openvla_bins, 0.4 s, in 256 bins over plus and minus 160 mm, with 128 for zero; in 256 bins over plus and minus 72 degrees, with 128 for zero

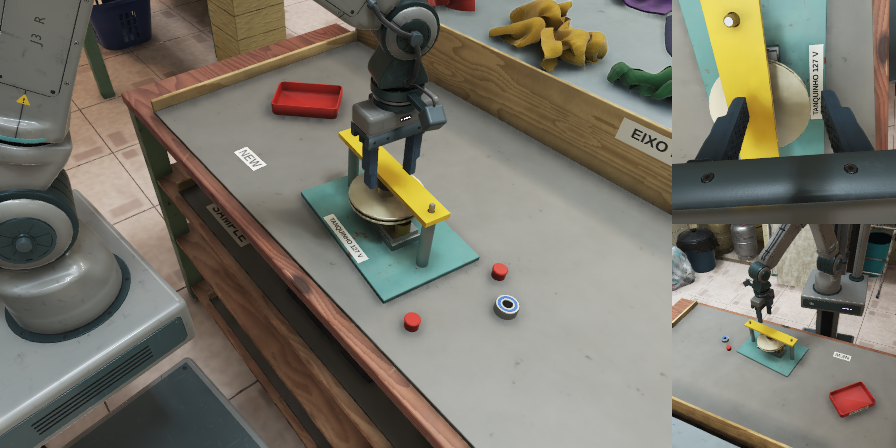R 81 -78 757, 1 71 70, -88 34 -34, 58. Base. Camera 661, 0 -71 -70

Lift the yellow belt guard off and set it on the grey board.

113 78 174 128 128 128 135 128 128 128
